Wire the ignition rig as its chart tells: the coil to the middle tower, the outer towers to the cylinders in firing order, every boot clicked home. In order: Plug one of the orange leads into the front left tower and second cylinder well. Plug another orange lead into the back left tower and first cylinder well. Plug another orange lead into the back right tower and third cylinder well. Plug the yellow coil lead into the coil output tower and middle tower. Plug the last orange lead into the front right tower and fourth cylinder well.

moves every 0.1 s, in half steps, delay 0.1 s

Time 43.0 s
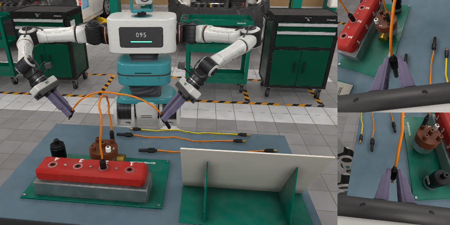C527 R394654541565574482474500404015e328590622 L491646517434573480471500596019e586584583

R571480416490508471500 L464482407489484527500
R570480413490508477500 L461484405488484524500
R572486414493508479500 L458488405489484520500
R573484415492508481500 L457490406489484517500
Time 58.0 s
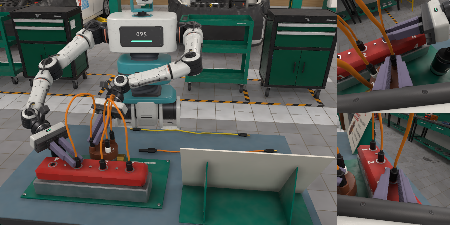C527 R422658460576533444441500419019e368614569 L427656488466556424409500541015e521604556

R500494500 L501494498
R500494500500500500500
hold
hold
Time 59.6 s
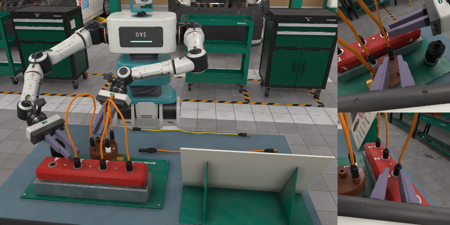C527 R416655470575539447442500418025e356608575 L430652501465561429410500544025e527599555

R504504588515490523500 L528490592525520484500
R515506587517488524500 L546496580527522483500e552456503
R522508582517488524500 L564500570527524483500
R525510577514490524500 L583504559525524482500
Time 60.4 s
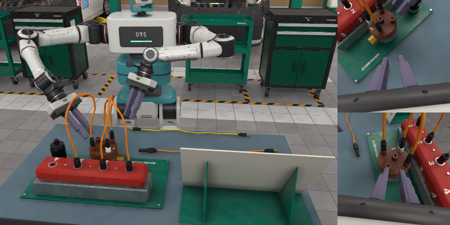C527 R422658504562571467454500411025e343585586 L459651529466587464428500569026e554586559

R526506557511492522500e518450487 L609514531517520483500e573484540
R527508555509492520500 L610514527515520481500
R527510555511492519500e517476485 L609514524515520481500
R527510555509492520500e518482484 L611516525515520481500
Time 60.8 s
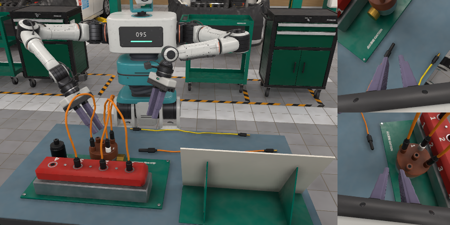C527 R428659515554581475458500409025e346575584 L480653534472593477438500578026e571583569

R529510557509492520500e521486481 L610516527515520478500
R530510558509492520500e530478475 L610516527515520478500
R530512558510492523500e537476470 L611518525513520477500
R532514559510492523500e543486465 L612520526512522476500
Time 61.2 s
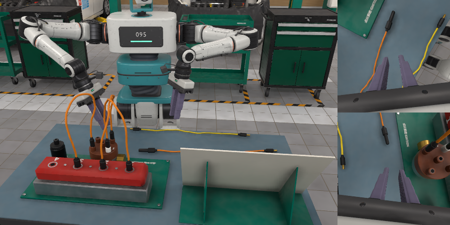C527 R435662529540590485464500407025e351571580 L506657540485599492452500588026e582583579

R534514560510490523500e544490464 L611518525512522476500
R534514560508490525500 L611518525510522475500
R532516559508492525500 L611520525509522473500
R534516560508492525500 L611522525509522473500
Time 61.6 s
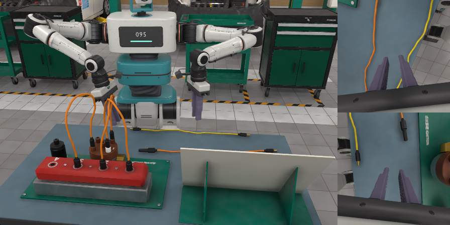C527 R442665542523597493470500405025e361567572 L531661546502600500468500595026e589583588

R535516559508490525500 L609522524509522473500
R535518559507490526500 L609524524507522472500
R532520559506490525500 L609524524505524471500
R532520556506492525500e600494475 L605526523504524470500
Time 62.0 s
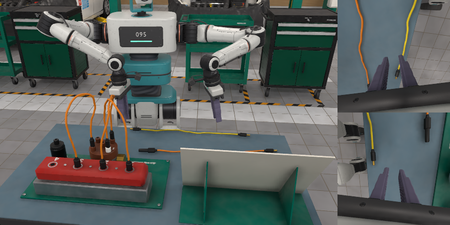C527 R448668553506600498476500403025e379564563 L552665550519598504482500598026e595585596

R530520552507492526500e606500480 L599526521501524470500e515504535
R525524546506490528500 L589528517500524472500
R521526540504490527500 L577528513500524472500
R517526529504492524500 L558530511500522474500
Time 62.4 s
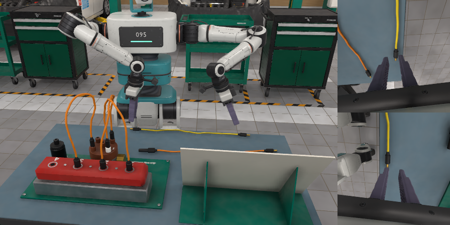C527 R455674566483599502484500401025e402564559 L576672555542591499503500600026e598587604

R512524520504492521500 L541526507498518478500
R506522512503494518500 L522522505498516480500
R502520507502496514500 L510520503497514485500
R500512503 L503512500498508490500
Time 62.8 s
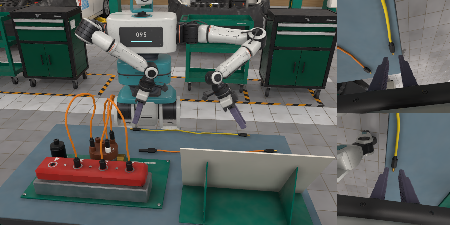C527 R458679570468595504489500401025e418570558 L583678557556582491517500599026e599590606

R500504500
R498500499500498500500
hold
R500500500500500500500
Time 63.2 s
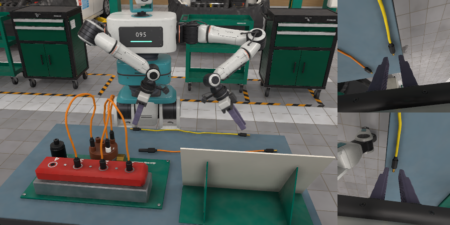C527 R457680570466594504490500401025e421571558 L584679557558581489519500598026e598591604

R503504500 L500504500
R503520500 L504520498500496500500
R506536499500502500500e505538494 L505538497500492500500
R506542499e499548492 L503542497
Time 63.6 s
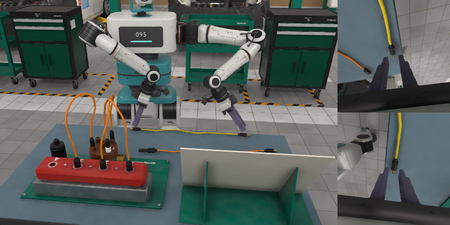C527 R458681570466594504490500401025e421572558 L584680556558581490518500598026e598591603

R501538498e498544493 L498538499
R498528499e498532496 L500528500
R500518500e497522497 L500518500
R500508500 L500508500500500503500
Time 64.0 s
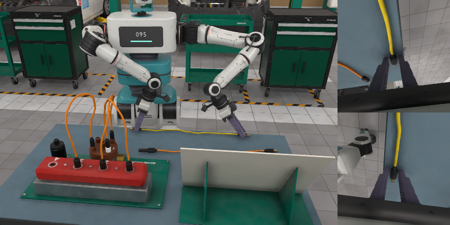C527 R458690570466594504489500401025e421582557 L584689556559581491515500599026e596593599

hold
hold
R500506500500500500475 L497504500500500500474
hold
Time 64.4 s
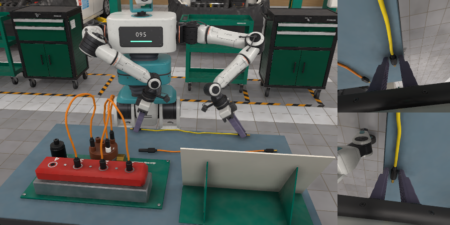C527 R458690570466594504489500401025e421583556 L584689556558581491515500599026e596594599

hold
hold
L500506500
hold
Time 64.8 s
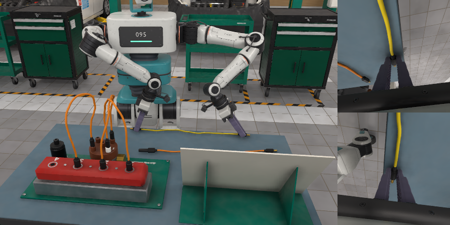C527 R458690570466594504489500401015e421583556 L584689556558581491515500599015e596594599

hold
hold
R495480496500500497500 L494480498502498504500
R489454494499502494500 L483454496501494508500
R479438491498502486500 L465434492502488514500
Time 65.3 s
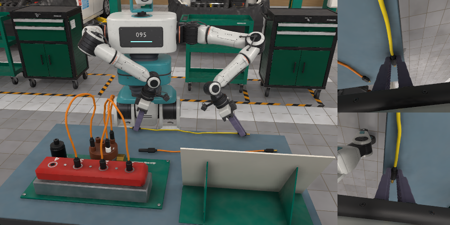C527 R458687569468595503489500401015e420581556 L583686556557582492514500599015e596593600

R467438486498502480500 L448434491502482520500
R459444480499504476500 L433442487502478522500
R458454479497506475500 L429450486500476526500
R457462481496506473500 L428458488499476527500
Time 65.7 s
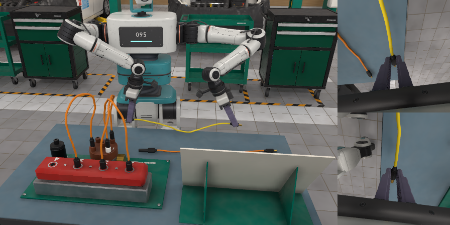C527 R450674566483599502486500401015e401570557 L571673554544590500500500600015e597589600

R457466483496504473500 L426464487499476527500e491480482
R457470481496504473500 L426468487497476529500e493480487
R456474478496504473500 L426470489496476527500
R457476481496504473500 L425472491493476528500
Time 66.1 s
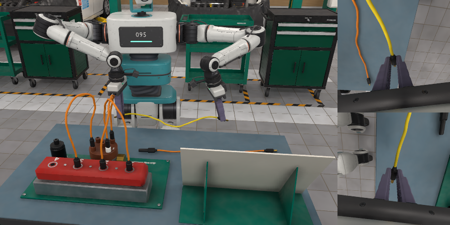C527 R441667561504600499482500402015e374566565 L555665551524597505481500598015e595585596

R457476483496504473500 L425472488493476528500
R457478483496504473500 L425474488491476527500
R458478479496504473500 L424476490491476527500
R458480479496504473500 L421476490490476525500
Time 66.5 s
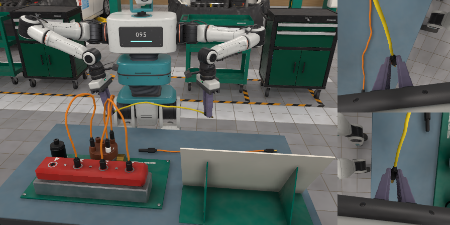C527 R431662557525597495480500402015e350570581 L538659549504600501464500593015e594584595

R458480479494506475500 L419476489488474524500
R459482477493506474500 L418478488487474523500e496490492
R460482473493504474500 L414478485486476524500
R461484471494504475500 L410478484484476523500
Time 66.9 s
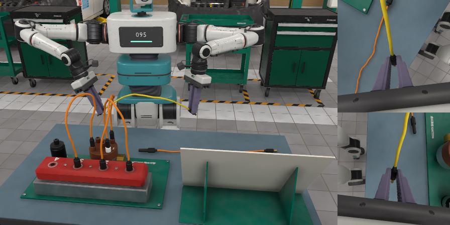C527 R422657552544589489476500403015e335578601 L521654546487599491446500584015e593583593

R463484470494504475500 L406480483485474522500
R464484468493504477500 L403478481484474520500
R464484466493506477500 L399476475482474519500
R464484461492506478500 L398478474482474519500e448490440
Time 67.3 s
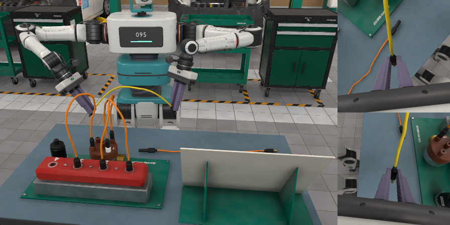C527 R414654546559579483473500404015e330585614 L500649542475594476431500572015e588582586

R466486460493504479500 L396480473483474517500
R469488459493504479500 L399482470483474515500
R471488456493506479500 L400482465482474513500
R470486451492506481500 L400484461482472513500e401498435
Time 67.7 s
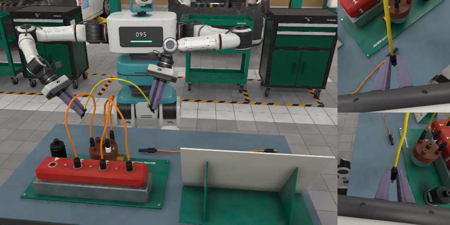C527 R407651537570568477469500405015e329587618 L477645536471587459418500558015e574581571

R470488451492504481500 L404484456481472511500
R470488448492504481500 L408486452481472511500
R470488442492506481500 L410490446480472509500
R472488439494506482500 L419494438478470508500
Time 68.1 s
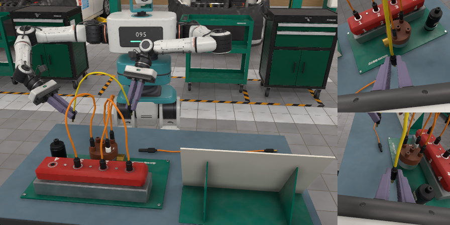C527 R400648526578555471466500406015e329588615 L456641526475578442408500539015e550581558

R470488438493506484500 L428498430479470507500e393510483
R470490435493506484500e514506457 L442504422481470505500
R471492433493506484500e520506447 L453510418479470504500
R476498437493506484500e521512448 L466516421482472503500
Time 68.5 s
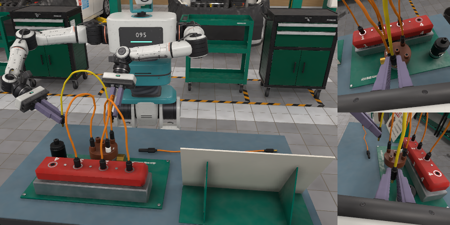C527 R393645512584543466462500408015e332590606 L441641511487567427401500517015e526584554

R481506447493506487500 L478522426483476502500
R489516460496504492500 L488528439487484500500
R495522471498502496500 L497532456493490499500
R500516484498502496500 L502524476497494500500
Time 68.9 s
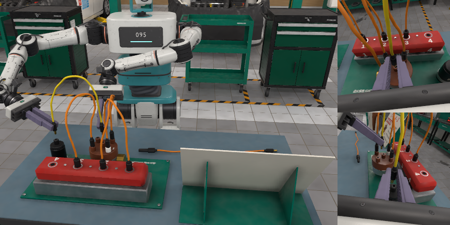C527 R390647501586534462459500409015e337593596 L435647497499559419400500501015e510590555

R501506496
hold
hold
hold
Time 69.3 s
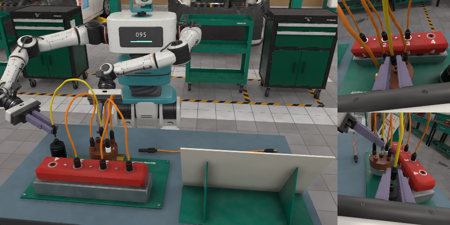C527 R390649500586533461459500409015e338595594 L436649495500558419400500500015e508592556

hold
R500508500502500501500 L500510500
R501516498 L499518502
R501522498502500501500 L499524502
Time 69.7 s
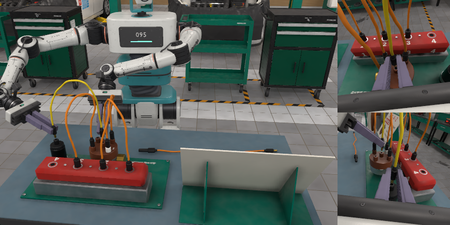C527 R390649500586533461459500409015e338595594 L436649495500558419400500500015e508592556

R500522500 L500524500
R500524500 L500526500
R499532502502500501500 L501532498
R500542500503500505500 L501542498506500499500
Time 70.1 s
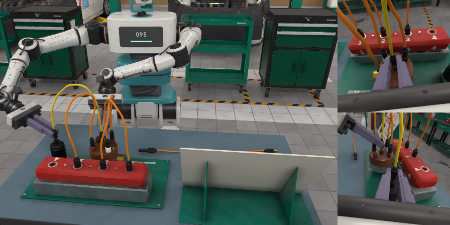C527 R390654500586533461459500409015e339597592 L435654495500558418400500500015e507595556

R500548500505500509500 L501548498511500499500
R499546502507500511500 L501546498
R499536502 L502536501
R499518502505498504500 L502518501506500499500
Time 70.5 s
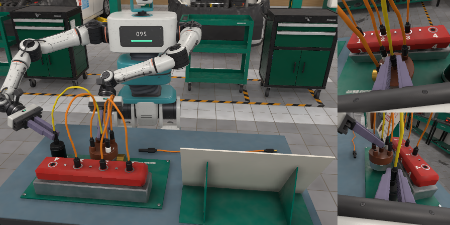C527 R390655500585534460458499409015e340599591 L435656495500557418400500500015e507597557

R499500502503498500500 L502498501503500500500
R499494502 L502492501
hold
hold
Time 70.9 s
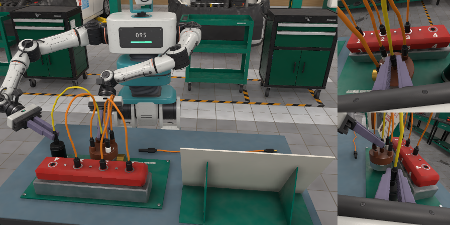C527 R390655499586534462459500409015e339598592 L435656495500558419400500500015e508596556

hold
L502492501
hold
R499494502500500500510 L502492501498500499510
R499494502500500500506 L502492501498500499506
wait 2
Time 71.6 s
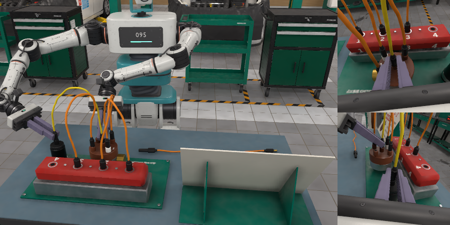C527 R390655499586534462459500409015e339598592 L435656495500559419400500500015e508596557

hold
hold
R497502500 L499500502
R483494512 L495496522502502501500
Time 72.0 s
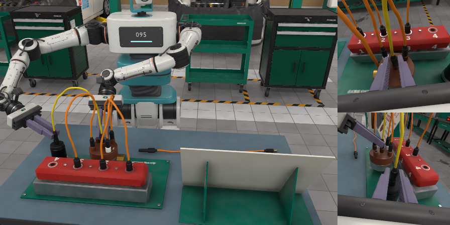C527 R390655500586534461459500409021e339598593 L436655495500558419400500500021e508596556

R466486524502500504500 L488492547504504501505
R467482538505500509500 L478494556508512499500
R479486545507500516509e474460546 L468504556514520498500
R499492546509500520500 L475512541520524498500
